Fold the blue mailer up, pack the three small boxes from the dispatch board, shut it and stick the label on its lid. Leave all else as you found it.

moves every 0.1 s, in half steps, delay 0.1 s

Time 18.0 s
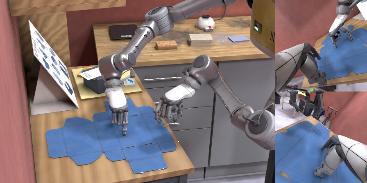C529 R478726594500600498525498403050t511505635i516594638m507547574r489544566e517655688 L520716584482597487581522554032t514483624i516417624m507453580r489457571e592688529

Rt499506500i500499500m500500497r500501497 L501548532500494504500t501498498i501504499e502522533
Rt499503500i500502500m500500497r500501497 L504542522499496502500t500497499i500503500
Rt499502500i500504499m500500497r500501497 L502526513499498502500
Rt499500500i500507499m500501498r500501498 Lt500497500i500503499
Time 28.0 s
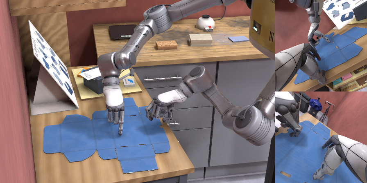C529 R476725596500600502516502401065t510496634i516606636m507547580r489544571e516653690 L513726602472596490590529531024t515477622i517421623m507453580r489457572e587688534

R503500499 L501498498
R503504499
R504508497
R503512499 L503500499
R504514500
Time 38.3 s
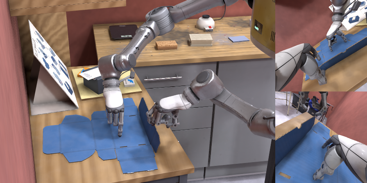C529 R475727595499600499515500401065t509495634i516606635m507547580r489544571e517655688 L517712570473596508595526518027t515479622i517419623m507453580r489457572e608670499

L530504482517506507500t500502500i500498500e559490471
L530502482517504507500t499504503i500496503e561492476
L530504482517504507500
L531504480517504507500t499507505i500494506
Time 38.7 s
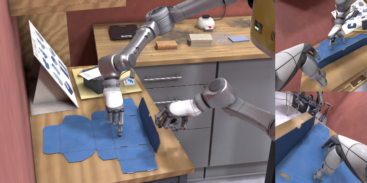C529 R475727595499600499515499401065t509495634i516606636m507547580r489544571e517655688 L524712567468593520594529518033t514483625i516414626m507453580r489457572e621668494

L532506483517506507500t500502502i500499502
L530506482517506507500t499505503i500497503
Rt502511502 L526508482514504508500t500501501i500499501
Ri502495501 L522518485512504507500t499505504i500495504
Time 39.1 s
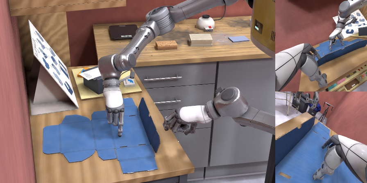C529 R475727595499600499515499401065t509495634i516606636m507547580r489544571e517655688 L531713564464588531593532517040t513488629i516410631m507453580r489457572e635668492

L511530488510502503500t499504504i500496504
L499538493506500501500e518522512
L490538497e506524515
Le502514508
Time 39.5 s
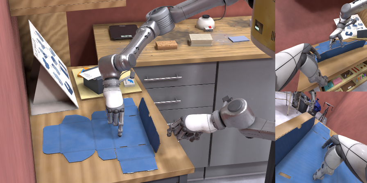C529 R475727595499600499515499401066t509495634i516606635m507547580r489544571e517656688 L532720562463586536593532518046t512492633i516406634m507453580r489457572e640672494

L496508500
hold
hold
L498500499
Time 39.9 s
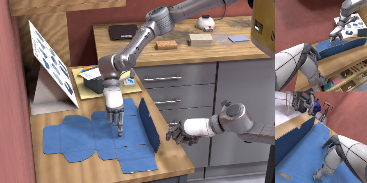C529 R475727595499600499515500401066t509495634i516606635m507547580r489544571e517656688 L531721562463586536593532518046t512492633i516406634m507453580r489457572e640673494

hold
hold
Rt502512502 L497500501
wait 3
L483510493
L466516486
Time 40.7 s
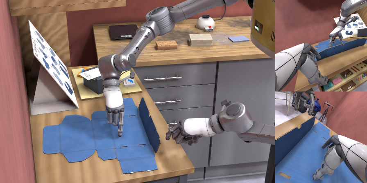C529 R475727595499600499515500401065t509495634i516606635m507547580r489544571e517656688 L531721562463586536593532518046t512492633i516406634m507453580r489457572e639673495

L459512483
L458504484e470496500
Ri501495502 L457498488e466494500
L456496490t500499499i500501499e463496501
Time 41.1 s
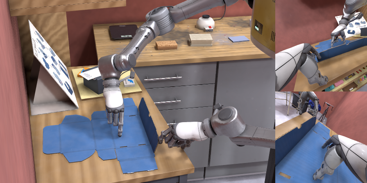C529 R475727595499600499515500401065t509495634i516606635m507547580r489544571e517655688 L522723559463586536593532518046t512492633i516407635m507453580r489457572e633673495

L454496498499500502500t500495500i500504500m500500499r500500499e464502503
L453494507498500504500t501489500i501510500m500500497r500500497e461506509
L460496510495498502500t501479498i501518498m500500496r500500497e461502509
L470498513494496499500t501479496i502519496r500500497e459498508
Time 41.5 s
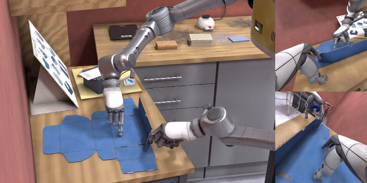C529 R475727595499600500515500401065t510495634i516606636m507547580r489544571e517655688 L513721559462585535592534518033t513484633i517416634m507453578r489456570e625673496

Ri502496500 L474498515493496496500t501478494i502519495m500500497r500500497e459496508
L474498518491496495500t499488496i501510497m500500497r500500497e457496508
L477498517489496494500t497518500i499490493m500501504r500500504
L480498516489498494500t499511495i498484493m500501504
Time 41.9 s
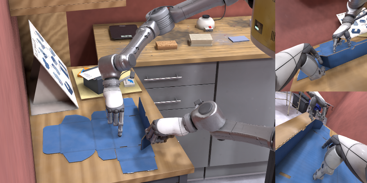C529 R475727595499600500515500401065t509495634i516606635m507547580r489544571e517655688 L508721562463588529593533519000t517462628i519437629m507453574r489456566e616672498

L483498518490498493500t499511495i498480493
L485496519490496493500i498486495m500499502
Rt502511502 L488496518489496492500t500501497i499491497
L490494519490498490500t499507501i499498501
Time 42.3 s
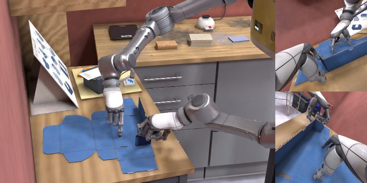C529 R475727595499600500515500401066t509495634i516606635m507547580r489544571e517655688 L504720567467592520594529519027t515477623i517414619m507453580r489456571e608671500

L490494519490498490500t499503500i500507504
L491496520489496492500t500499500
L495498522489496492500i501506502
L496498520487498491500t501496499i501504501e457490516
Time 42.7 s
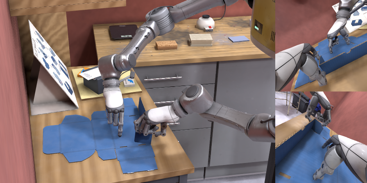C529 R475727595499600500515500401066t509495634i516606635m507547580r489544571e517655688 L503719571473595512595525519024t515478623i517421623m507453580r489456571e600670503

Ri502495502 L498500521487498491500t501496499i501504500e459490517
L500500521488496493500t501495500i500505500
L503502520489498494500i499500500
L504504518488498496500t500497499i500504499
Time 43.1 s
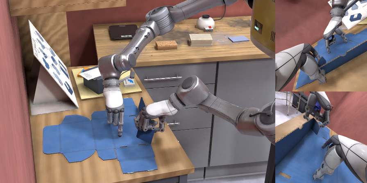C529 R475727595499600500515500401065t510495634i516606636m507547580r489544571e517655688 L504719575477597504596522519018t516474622i517425623m507453580r489456571e593669507

L503504515488498496500t500489497i502512496m500500497r500500497
L504504514490498497500t501481494i504521491
L507504513t501483494m500500496r500500497
L506504510t500487495i502509496m500500497r500500497
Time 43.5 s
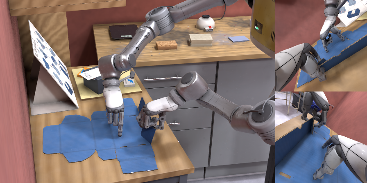C529 R475727595499600500515500401065t510495634i516606636m507547580r489544571e517655688 L505720578479598496596521519000t518461619i520440618m507453577r489456568e590671511

Ri501495501 L503502506t499491497i500504499m500500497r500500497
Rt501510501 Lt500485496i501510498m500500497r500500497
L498502504t500488497i501509499m500500497r500499497
L496502503499500502500t500492498i501506499r500500498
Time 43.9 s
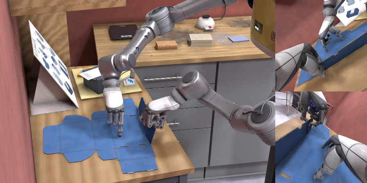C529 R475727595499600499515499401066t509495634i516606636m507547580r489544571e517655688 L506720578479598496596521519000t518460620i520440619m507453573r489456565e590671511

L492502502498500512500t500498498i500502498m500500501r500500501
Ri502496501 L488500501496500525500t500498499m500500502e513518505
L487498500494500533500i500501498e515520506
Rt502511502 L487498500493500535500t500498499
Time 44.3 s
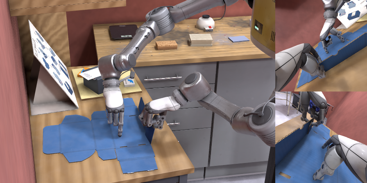C529 R475727595499600499515499401066t509495633i516606635m507547580r489544571e517656688 L504719578467594493592534519000t518462620i519439620m507453573r489456565e592674512

L488496501494500533500i500501499
L488496501494502533500t500498498i500500498
Rt502511502 L490494497495502531500t500501498i500496499
L494486494496500528500t500499499i500499499
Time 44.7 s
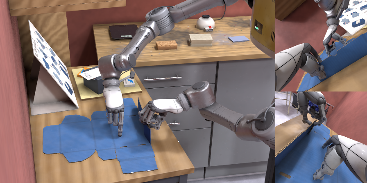C529 R475727595499600500515500401065t510495634i516607635m507547580r489544571e517655688 L501717578445583489581556516002t518463620i519438619m507453574r489456565e596679514

L501472494498500517500t500502499i500497500e503498495
Ri502495501 L505462491499502506500t499503501i499497502m500500502r500500502e499482481
L503470474499512497500t498509502i498492504r500501504e507460458
L501484460498524492500t499506502m500500504
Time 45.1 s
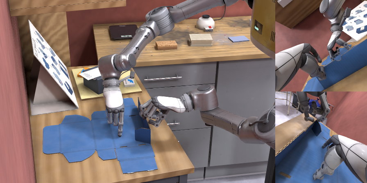C529 R475727595499600500515500401065t510495634i516607635m507547580r489544571e517655688 L502710576437577489576564512009t517468620i519432621m507453575r489456567e597675509

L503492449495532488500t499506502i499493503m500501503r500500503
L502492442495536488500m500500503r500500502
Ri502494502 L503490440495538488500i499497501m500500502r500500502e533412431
L502490442496538486500t500502500i500498500e532414440
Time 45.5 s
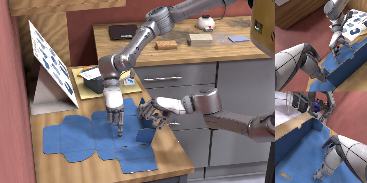C529 R475727595499600500515500401065t510495634i516607635m507547580r489544571e517655688 L503708567441581500581558492018t516474622i517425623m507453579r489457570e604659494

L501494444496538486500e532426454
L498496444498538487500i500499500
L493502446496538486500t500501500
L486508449496538486500i500499500
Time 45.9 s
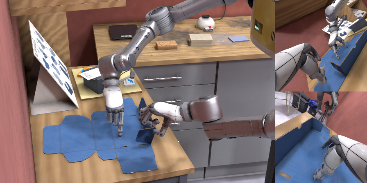C529 R475727595499600499515500401065t510495634i516606636m507547580r489544571e517655688 L503706556450586511580551467020t515475622i517424623m507453580r489457571e610647487

L481516451496536486500
L477522454496536486500t500501500i500499500
Ri502495501 L472526455496536486500
L468530458496536486500t500501500i500499500
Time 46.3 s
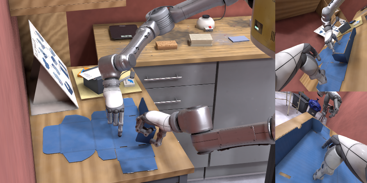C529 R475727595499600499515500401065t510495634i516606636m507547580r489544571e517655689 L499711545465591521571540442022t515476622i517423623m507453580r489457571e609652489

Rt502512502 L466528459496536486500
L469530461495536488500t500501500
L472532464493534487500
L476534469493532487500
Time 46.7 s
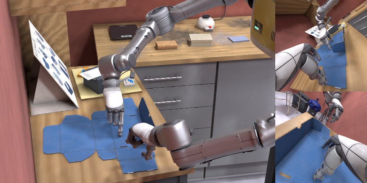C529 R475727595499600499515500401065t509495634i516606635m507547580r489544571e517655689 L494718536479595525555533423023t515477622i517422623m507453580r489457571e596654496

L484536480498520492500i499499500
L491542491
Ri501495501 L496542495498500499500
L497536496
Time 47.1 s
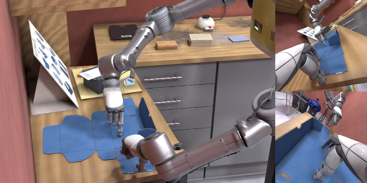C529 R475727595499600499515500401065t510495634i516606635m507547580r489544571e517655689 L492725534485595526549530418024t515477622i517421623m507453580r489457571e588658503

L499522497
hold
hold
L500502504
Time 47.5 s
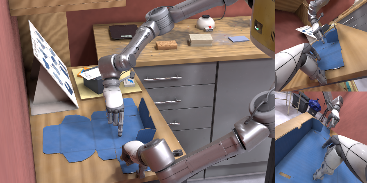C529 R475727595499600500515500401065t510495634i516606635m507547580r489544571e517655689 L492728533485595526549530418024t515477622i517421623m507453580r489457571e588659504

L500502509
L499502511
L498502512
L496504516
